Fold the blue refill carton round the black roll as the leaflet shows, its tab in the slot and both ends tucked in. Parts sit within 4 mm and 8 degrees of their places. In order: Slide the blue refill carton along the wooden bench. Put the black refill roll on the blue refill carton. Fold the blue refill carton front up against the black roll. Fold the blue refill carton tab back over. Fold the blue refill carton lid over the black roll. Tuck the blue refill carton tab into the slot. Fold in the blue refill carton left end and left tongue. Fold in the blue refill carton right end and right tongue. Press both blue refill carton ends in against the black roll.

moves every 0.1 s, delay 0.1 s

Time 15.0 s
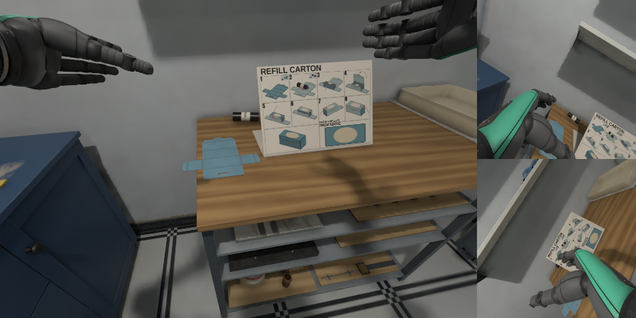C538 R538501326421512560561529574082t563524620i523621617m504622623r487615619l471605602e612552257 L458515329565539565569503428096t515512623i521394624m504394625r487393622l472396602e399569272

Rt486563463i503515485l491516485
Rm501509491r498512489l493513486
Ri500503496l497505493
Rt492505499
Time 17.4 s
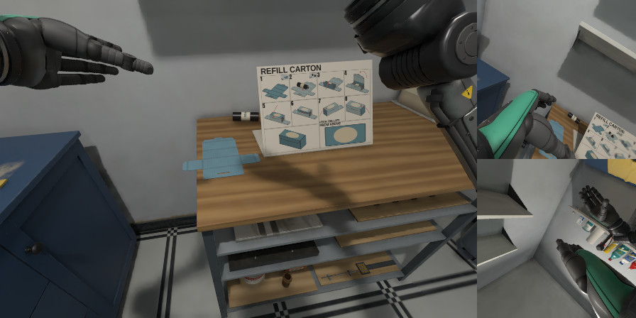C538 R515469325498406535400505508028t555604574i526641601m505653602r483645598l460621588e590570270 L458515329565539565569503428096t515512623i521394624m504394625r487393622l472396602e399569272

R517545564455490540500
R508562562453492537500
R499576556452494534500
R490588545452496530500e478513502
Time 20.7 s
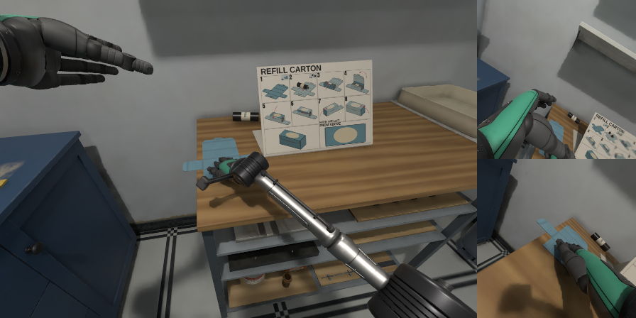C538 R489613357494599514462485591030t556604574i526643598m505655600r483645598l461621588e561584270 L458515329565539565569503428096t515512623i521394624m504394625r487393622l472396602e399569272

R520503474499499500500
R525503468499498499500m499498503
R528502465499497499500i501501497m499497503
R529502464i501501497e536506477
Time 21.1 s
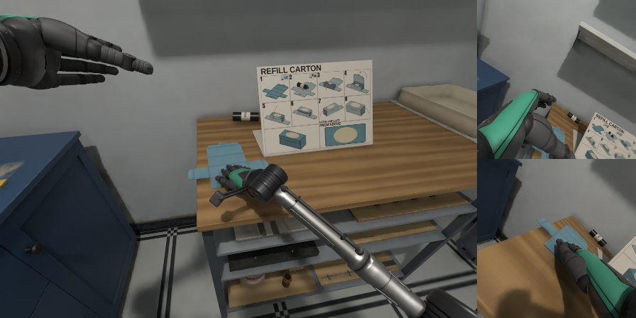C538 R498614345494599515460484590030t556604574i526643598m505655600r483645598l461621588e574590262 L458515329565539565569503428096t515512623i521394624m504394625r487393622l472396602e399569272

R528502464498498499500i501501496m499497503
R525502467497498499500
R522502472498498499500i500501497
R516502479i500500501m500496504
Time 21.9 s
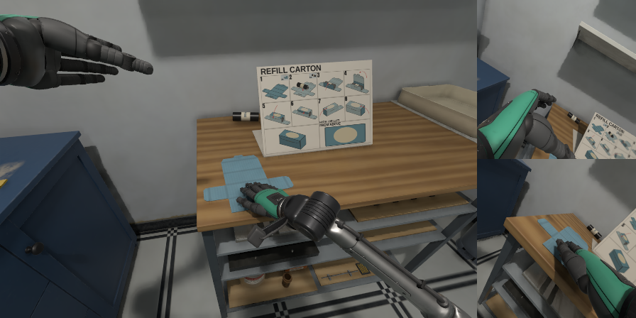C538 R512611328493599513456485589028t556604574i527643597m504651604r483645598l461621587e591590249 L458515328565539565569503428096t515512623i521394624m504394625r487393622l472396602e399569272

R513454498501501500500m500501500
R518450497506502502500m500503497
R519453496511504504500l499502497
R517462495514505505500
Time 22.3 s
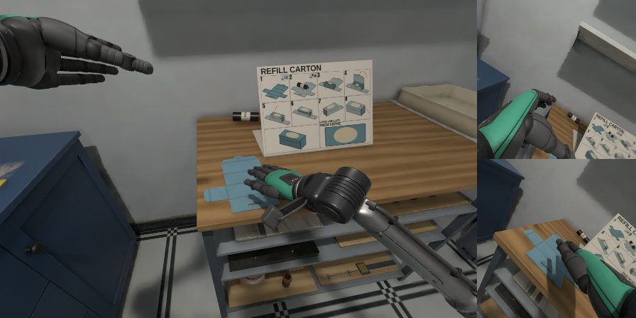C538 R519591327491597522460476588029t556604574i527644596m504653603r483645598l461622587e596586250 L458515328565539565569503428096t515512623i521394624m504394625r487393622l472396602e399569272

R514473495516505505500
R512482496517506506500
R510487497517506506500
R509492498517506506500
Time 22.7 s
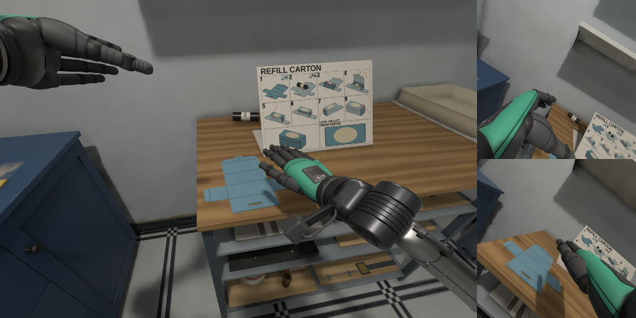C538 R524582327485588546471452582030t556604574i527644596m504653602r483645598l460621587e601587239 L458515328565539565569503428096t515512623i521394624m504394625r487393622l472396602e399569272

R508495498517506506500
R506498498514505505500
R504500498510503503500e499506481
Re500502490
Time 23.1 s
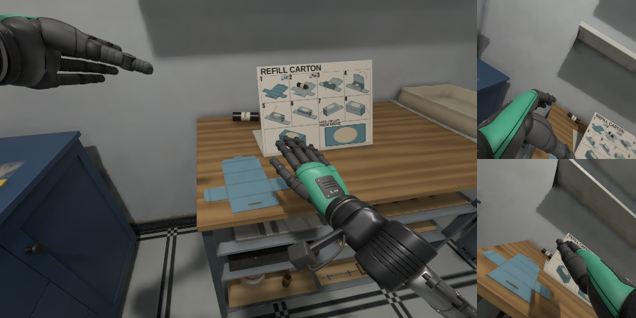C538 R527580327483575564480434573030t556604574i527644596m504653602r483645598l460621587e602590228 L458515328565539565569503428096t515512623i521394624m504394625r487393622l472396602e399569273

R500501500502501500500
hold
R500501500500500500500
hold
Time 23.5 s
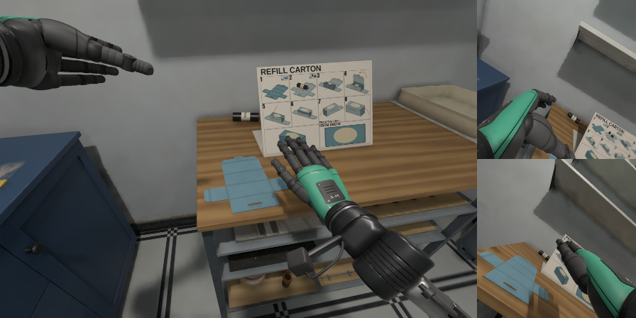C538 R527580327483574565481433572030t556604574i527644596m504653602r483645598l460621587e601591227 L458515329565539565569503428096t515512623i521394624m504394625r487393622l472396602e399569272

hold
Ri499500501l500501499
Rt510493505i497495506m500494506r500498501
Rt523468521i494484516m499456523r501476517l501491507
Rt514438539i491471523m500409509r504426518l506457518
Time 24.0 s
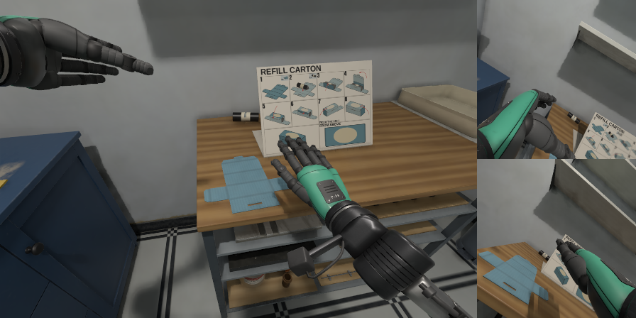C538 R527580327483574565481433572030t561600576i525641600m504649606r483643599l460622587e601591227 L458515329565539565569503428096t515512623i521394624m504394625r487393622l472396602e399569272

Rt480414545i491470519m502403471r507402483l515425499
Rt442413531i494477513m503436450r506423455l516430469
Rt446441512r504467454l506460459
Rt470470499l505490473
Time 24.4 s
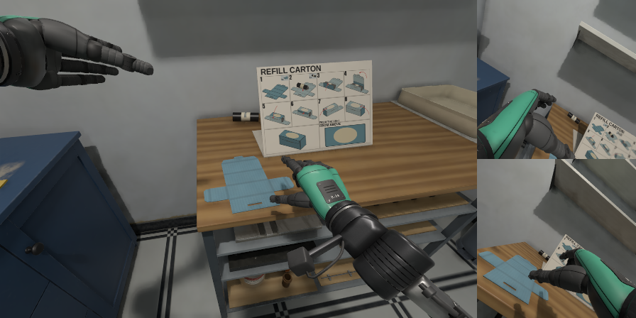C538 R527580327483574565481433572055t538507626i515608622m506545582r490541581l473541580e601591227 L458515329565539565569503428096t515512623i521394624m504394625r487393622l472396602e399569272

Rt491488497m500500496r500499493l504500492
Rt494496499r500500495l502500495
Rm500500499
Rt496500500r500501498
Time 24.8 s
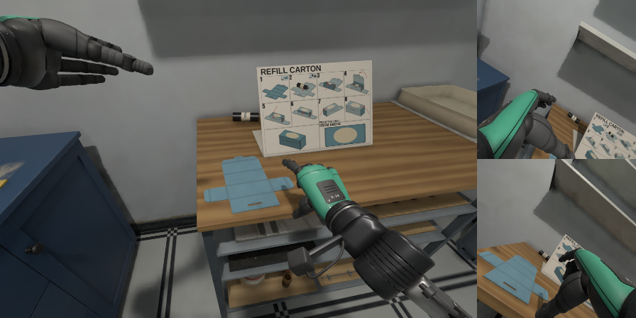C538 R527580327483574565481433572072t516488623i515606623m506544574r490540566l478539561e601591227 L458515329565539565569503428096t515512623i521394624m504394625r487393622l472396602e399569272

hold
hold
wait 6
B502500498
B506499491
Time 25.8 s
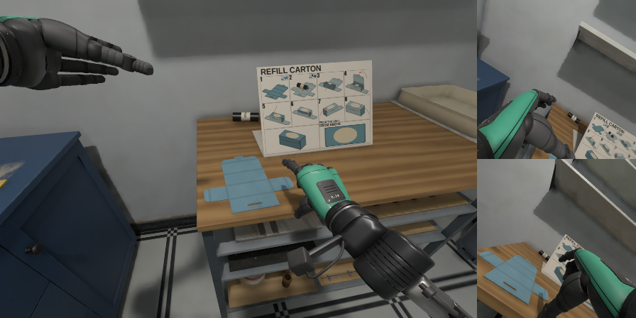C538 R527580327483574565481433571072t515488623i515606623m506544574r490540566l479539560e601591228 L458515329565539565569503428096t515512623i521394624m504394625r487393622l472396602e399569272

B513497482
B520495473
B526493465
R501501502 B531492457
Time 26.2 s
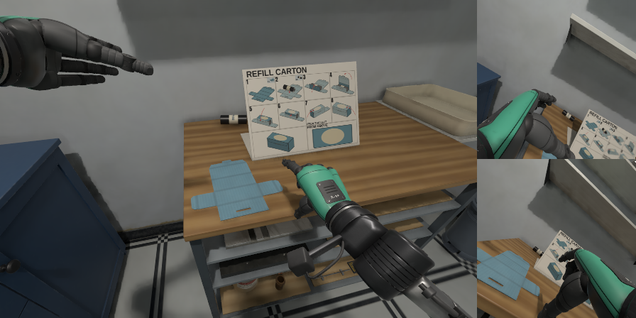C538 R527580327483574565481433572072t515488623i515606623m506544574r490540566l479539560e602591227 L458515329565539565569503428096t515512623i521394624m504394625r487393622l472396602e399569273

B535491452
B538491448
B539490445
B540490445
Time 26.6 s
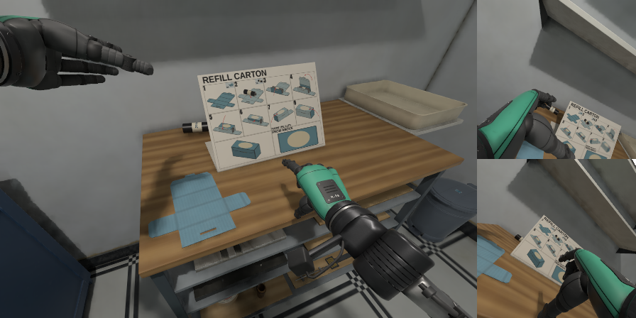C538 R527580327483574565481433572072t515488623i515606623m506544574r490540566l479539560e602591227 L458515329565539565569503428096t515512623i521394624m504394625r487393622l472396602e399569272

B539490447
B536491450
B532491455
B528493462
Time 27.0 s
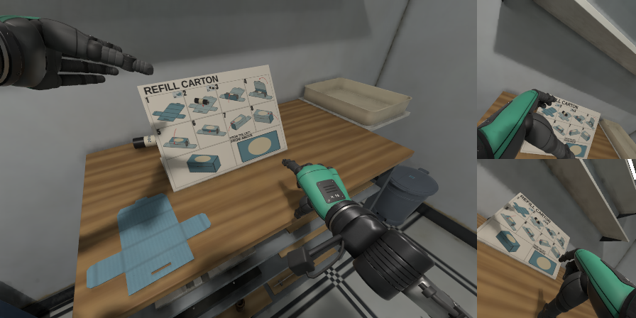C538 R527580327483574565481433572072t515488623i515606623m506544574r490540566l479539560e601591227 L458515329565539565569503428096t515512623i521394624m504394625r487393622l472396602e399569272

B522495470
B515497479
B509498488
hold
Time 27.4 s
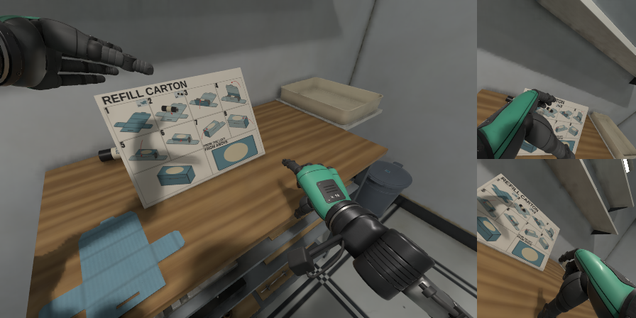C538 R527580327483574565481433572072t515488623i515606623m506544574r490540566l479539560e601591227 L458515329565539565569503428096t515512623i521394624m504394625r487393622l472396602e399569272

hold
hold
hold
hold
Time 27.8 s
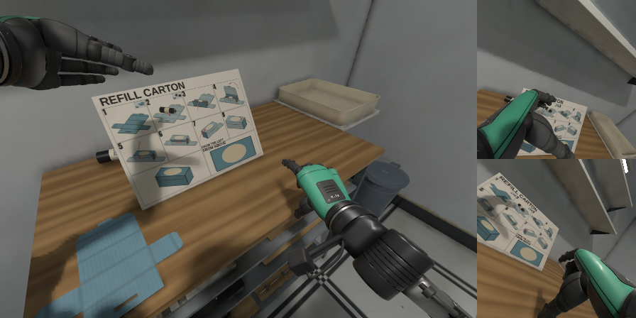C538 R527580327483574565481433572072t515488623i515606623m506544574r490540566l479539560e601591227 L458515329565539565569503428096t515512623i521394624m504394625r487393622l472396602e399569272

hold
hold
hold
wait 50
L487504503503506504500t500497501i500503501m500503500r500503500l500502501
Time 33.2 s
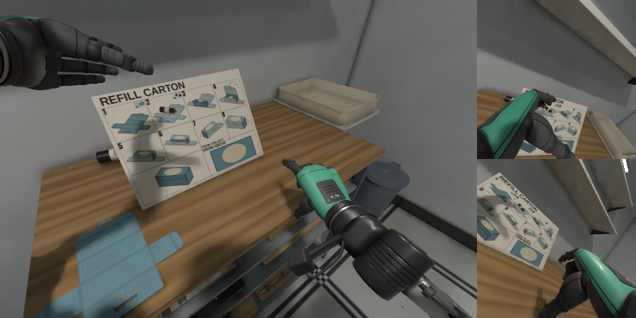C538 R527580327483574565481433572072t515488623i515606623m506544574r490540566l479539560e601591227 L458515329566539564569504427096t515512623i521394624m504394625r487393622l472396602e399569272

L474510503506512508500t500492501i500508501m500509500r500509500l500506503
L467517499508514510500t500488501i500511501m500512500r500512500l500508504
L467521494509513510500t500488500i500512500m500512500r500512500
L467523492509513511500t500489500i500511500m500512500r500512500l500504502
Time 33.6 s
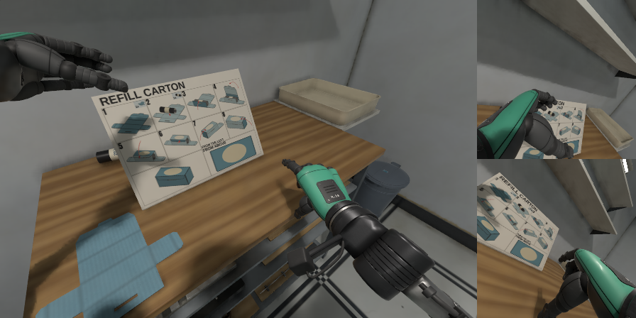C538 R527580327483574565481433572072t515488623i515606623m506544574r490540566l479539560e602591227 L446522328572542556553519418079t515500624i521406626m504406625r488405622l472403606e397583255

L467524493508512511500t500496500i500502500m500502500r500506500l501506503
L465525497508512511500t500484500i500508500m500505500r500505500l501508503
L462526501508512512500t500497500i500503500
L459528505508512512500t500490500i500505500l500503501
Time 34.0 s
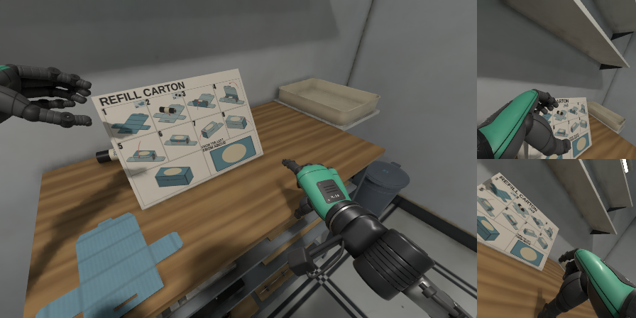C538 R527580327483574565481433572072t515488623i515606623m506544574r490540566l479539560e601591227 L428534326574549547530538413059t515488625i521415626m504413625r488413622l473411609e402594241

L459529508507511512500t500505500i500499500
L460531511506509511500t500504500
L462532514505508511500
L465534518503506510500
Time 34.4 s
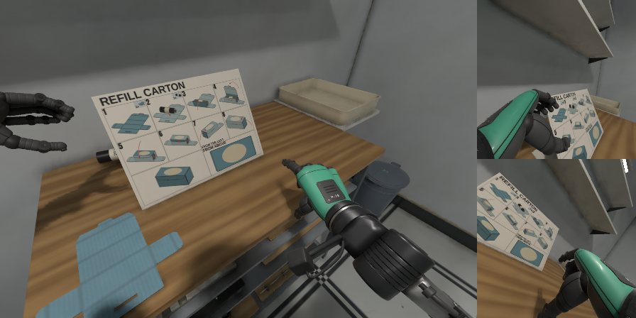C538 R527580327483574565481433572072t515488623i515606623m506544574r490540566l479539560e601591227 L413547330572556541513548413063t515492625i521414626m504414625r488413622l473411609e403595238

L467534521502503508500
L472535525500500506500
L476535529498497505500
L478533533497492503500
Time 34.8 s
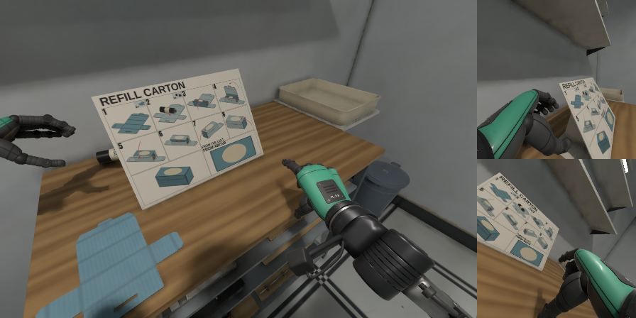C538 R527580327483574565481433572072t515488623i515606623m506544574r490540566l479539560e601591227 L401562340567562540507549413063t515492625i521414626m504414625r488413622l473411609e401593241

L479531536496488502500
L481529538495485501500
L482528539495484501500e506499515
L483526541496486501500
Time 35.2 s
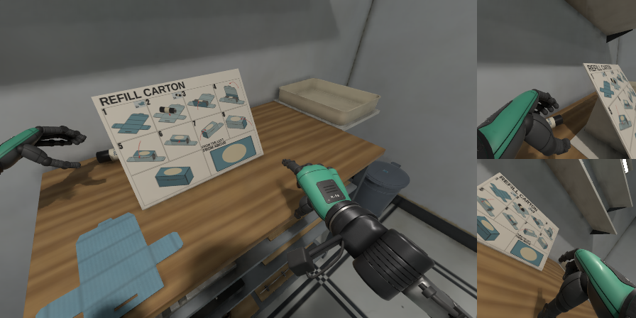C538 R527580327483574565481433572072t515488623i515606623m506544574r490540566l479539560e601591227 L392576356558566547522543412063t515492625i521414626m504414625r488414622l473411609e402592246

L485524543496487501500
L489521546496489501500
L495517547497491502500
L500512540498494502500
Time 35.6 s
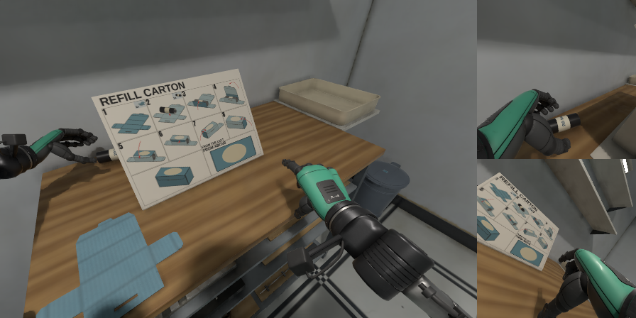C538 R527580327483574565481433572072t515488623i515606623m506544574r490540566l479539560e601591227 L387586378550570551535538414063t515492625i521414626m504414625r488414622l473411609e404587258

L502507529498495501500
L501502515
L501499505
hold
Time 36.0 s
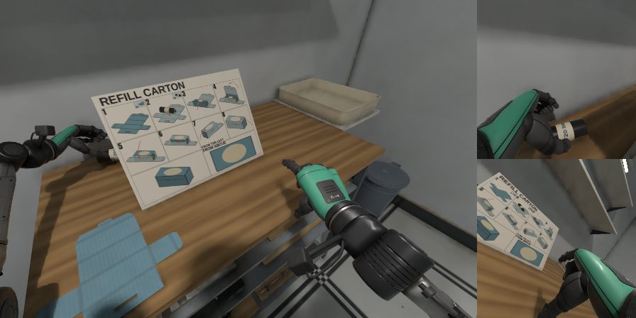C538 R527580327483574565481433572072t515488623i515606623m506544574r490540566l479539560e601591227 L387588383548571552537537415063t515492625i521414626m504414625r488414622l473411609e405584264

hold
L500500500
hold
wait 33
L502515510500502500500t500498500i500502500m500502500r500502500l500502500
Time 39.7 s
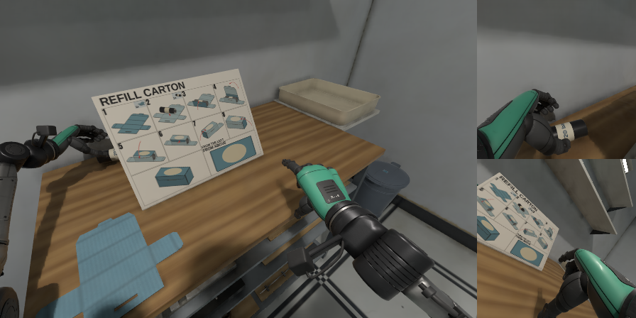C538 R527580327483574565481433572072t515488623i515606623m506544574r490540566l479539560e601591227 L387588383548571552537537415063t515492625i521414626m504414625r488414622l473411609e405585264

L504530518501504500500t500496500m500501500
L505530515501503500500t500498500i500501500m500502500
L505521507t500496500i500502500
L503512502t500501500i500501500
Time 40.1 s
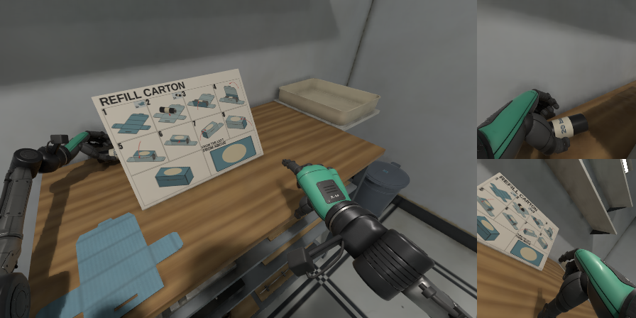C538 R527580327483574565481433572072t515488623i515606623m506544574r490540566l479539560e601591227 L389598388550571550534538414059t515490625i521416626m504415625r488415622l473414609e408583269

L502507500t500501500
L501503500
hold
Lt499498500i500502500m500503500r500503500l500502500
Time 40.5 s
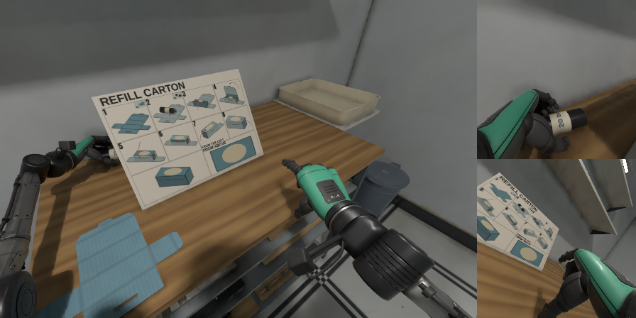C538 R527580327483574565481433572072t515488623i515606623m506544574r490540566l479539560e601591227 L389601389550571551534538414058t516489625i521417626m504416625r488415622l473414609e409583269

Lt499496500i500505500m500505500r500505500l500504500
Lt499496500m500505500r500505500l500504500
Lt499496500i500505500m500505500r500505500l500504500
Lt499496500i500505500m500505500r500505500l500504500
Lt500496500i500505500m500505500r500505500l500504500
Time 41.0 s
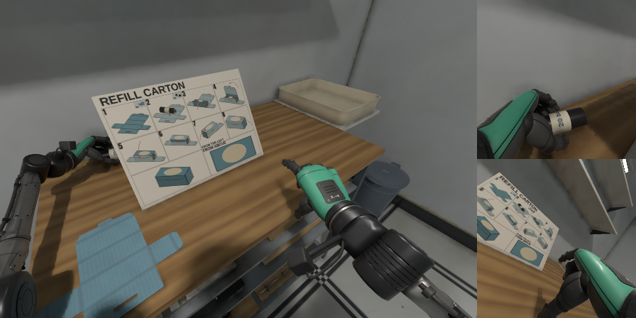C538 R527580327483574565481433572072t515488623i515606623m506544574r490540566l479539560e601591227 L389601389550571550534538414048t515485625i521422626m504422625r488422622l473419609e409583269

Lt500496500i500505500m500505500r500505500l500504500
Lt500496500i500506500m500505500r500505500l500504500
Lt500496500i500506500m500505500r500505500l500504500
Lt500500499i500501500m500501500r500506500l500505500
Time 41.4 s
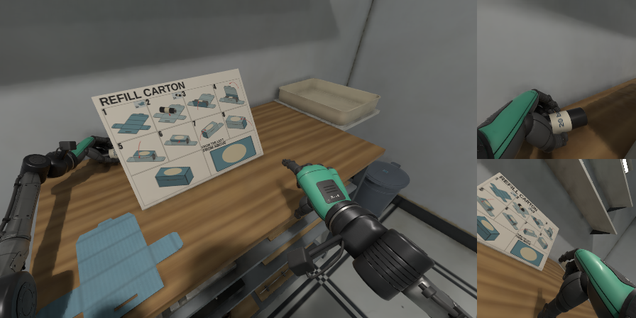C538 R527580327483574565481433572072t515488623i515606623m506544574r490540566l479539560e601591227 L389601389549571551534538414038t515481625i521428626m504428626r488428622l473424609e409583269

Lt500494499i500503499m500501499r500505500l500507500
Lt501488498i500505499m500502499
L500500500t501484497i500508498m500503499
Lr500502499
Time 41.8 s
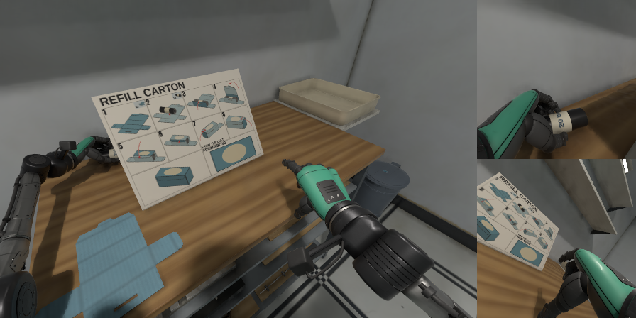C538 R527580327483574565481433572072t515488623i515606623m506544574r490540566l479539560e601591227 L389601389549571550534538414037t515480624i521429626m504428625r488432622l472431609e409583269

Lt500485497i499509498m500505499r500503499l500501500
hold
Ll500501500
Li500509498
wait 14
L495482490
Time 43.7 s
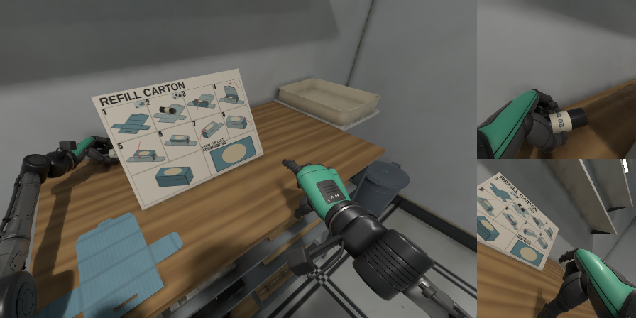C538 R527580327483574565481433572072t515488623i515606623m506544574r490540566l479539560e601591227 L389601389550571551534538414036t515480624i521429625m504429625r487432622l472432609e409583269

L490466478499500500500
L486466464498500500500
L485479454498501499500
L489488449497501499500
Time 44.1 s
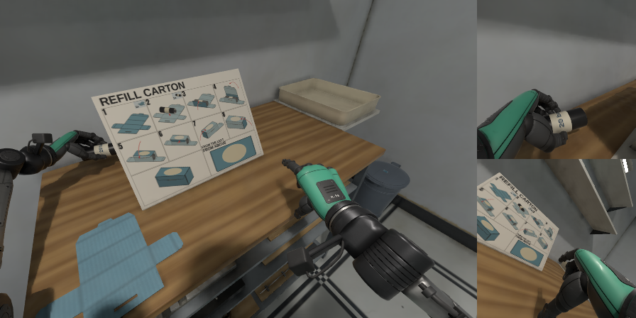C538 R527580327483574565481433572072t515488623i515606623m506544574r490540566l479539560e601591227 L384590375549572549534536413036t515480624i521429625m504429625r487433622l472432609e403587258

L497491448497500498500
L508493448497500498500
L516494449497500499500e506518460
L521494450497500499500e511518461
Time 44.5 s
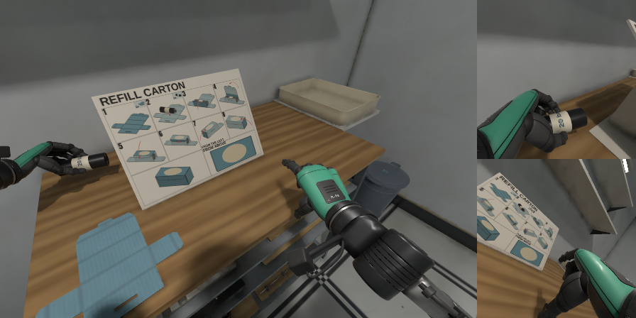C538 R527580327483574565481433572072t515488623i515606623m506544574r490540566l479539560e602591227 L387587353550573547536532412036t515480624i521429625m504429625r487433622l472432609e402594240

L523495451497499499500
L526496452497499498500
L529497453497499498500
L533498456498499499500
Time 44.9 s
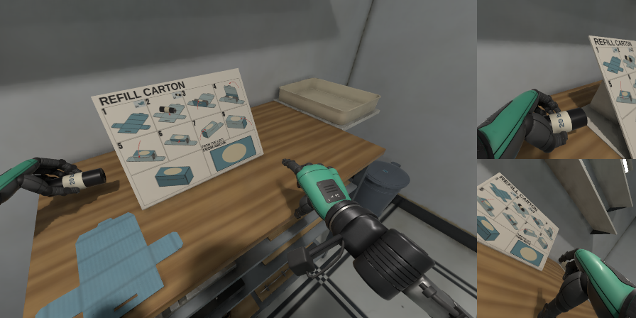C538 R527580327483574565481433572072t515488623i515606623m506544574r490540566l479539560e601591227 L397585333550574546539528412036t515480624i521429625m504429625r487433622l472432609e410600223

L535498460498499499500
L531499469498499499500
L523500478499499499500
L513500489
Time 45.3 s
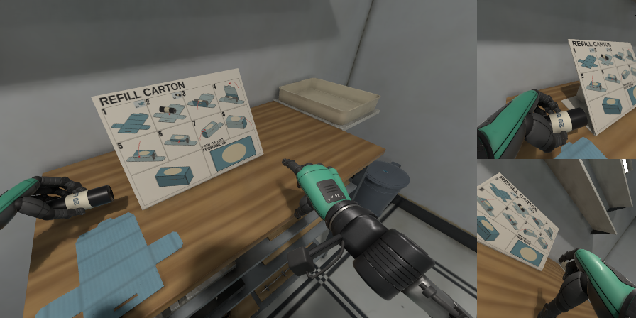C538 R527580327483574565481433572072t515488623i515606623m506544574r490540566l479539560e601591227 L410585319549574546542526413036t515480624i521429625m504429625r487433622l472432609e419603210

hold
hold
hold
L500499499
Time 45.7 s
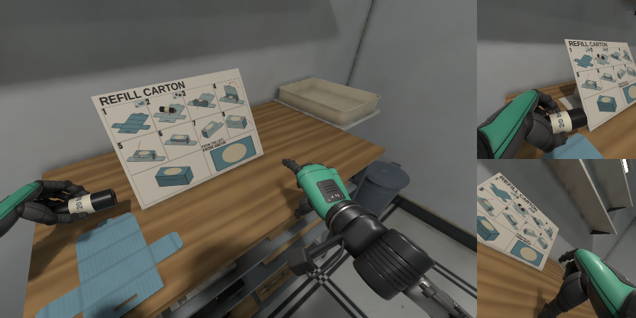C538 R527580327483574565481433572072t515488623i515606623m506544574r490540566l479539560e601591227 L411585319549574546542526413036t515480624i521429625m504429625r487433622l472432609e420603210

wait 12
L500499500
L501499501
L501499502 B500500501
L502499502500501500500t499485497r501503499 B499499503
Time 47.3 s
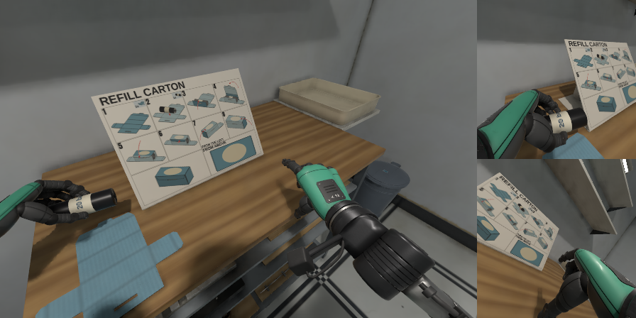C538 R527580327483574565481433572072t515488623i515606623m506544574r490540566l479539560e601591227 L411585319550574546541526413036t515480624i521429625m504429625r487433622l472432609e420603210

L503500503 B499499505
L504499504500501500500 B499499506
L504499506500501500500 B498499506
L505499507500502500500 B498499507
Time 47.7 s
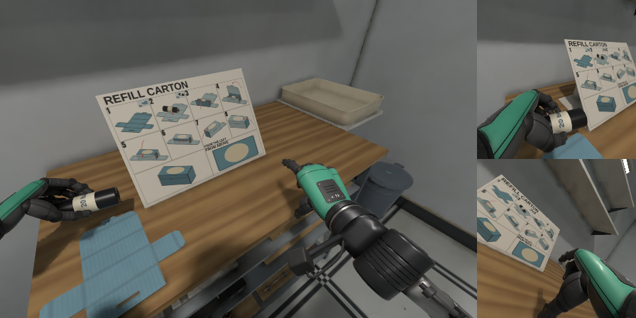C538 R527580327483574565481433572072t515488623i515606623m506544574r490540566l479539560e601591227 L413585321550574545540526412036t515480624i521429625m504429625r488433621l472432609e419603211

L506499507 B498499509
L507499508500502500500 B497498511
L508499510500502500500 B497498512
L509499510500502500500 B497498512
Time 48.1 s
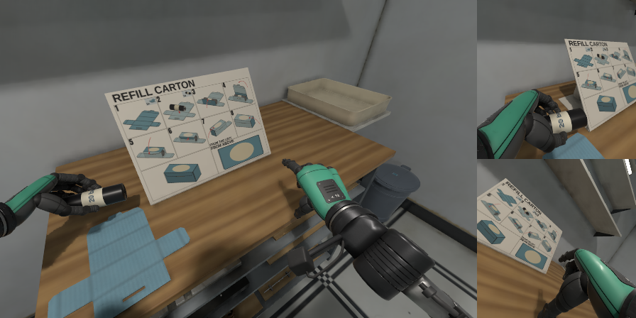C538 R527580327483574565481433572072t515488623i515606623m506544574r490540566l479539560e601591227 L416585325552574543537526411036t515480624i521429625m504429625r488433621l472432609e417603215

L509499511500503500500 B497498513
L510499512500503500500 B496497515
L511499512500503500500 B496497516
L512499513501503500500 B496497517
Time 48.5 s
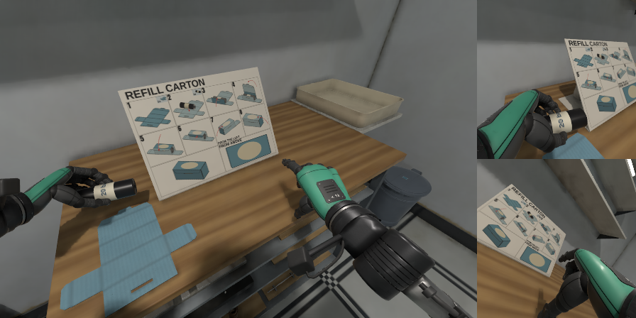C538 R527580327483574565481433572072t515488623i515606623m506544574r490540566l479539560e601591227 L420585330554574541533526409036t515480624i521429625m504429625r488433621l472432609e416603220

L513499513501503500500 B496497518
L514499514500504500500 B495497519
L514499515500504500500 B495497519
L515499515500504500500 B495497520
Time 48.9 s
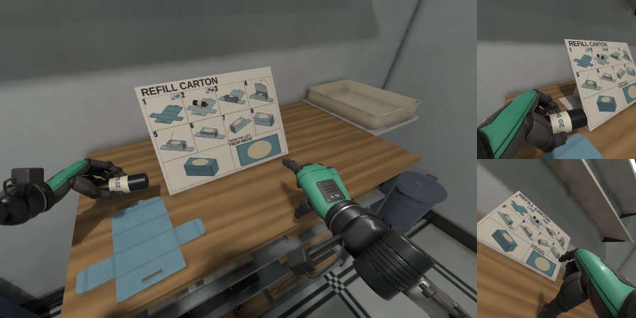C538 R527580327483574565481433572072t515488623i515606623m506544574r490540566l479539560e601591227 L426585336556574538528526408036t515480624i521429625m504429625r488433621l472432609e414603226

L516499515500504500500t501485497i499508499r500502499 B495497521
L517499515500504500500 B494496522
L517499516500504500500 B494496522
L519498516501504500500e504499519 B494496523
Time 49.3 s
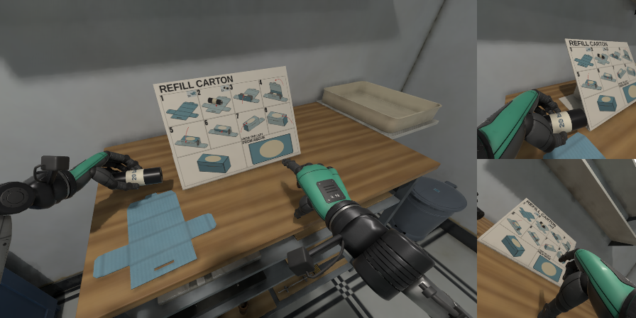C538 R527580327483574565481433572072t515488623i515606623m506544574r490540566l479539560e601591227 L433585343558574534522526406036t515480624i520429626m504429625r488433621l472432609e413602233

L519498516501504500500e505499518 B495496523
L520499516500504500500e504498518 B494496524
L521499516500505500500 B494496524
L521499515500505500500 B494496524
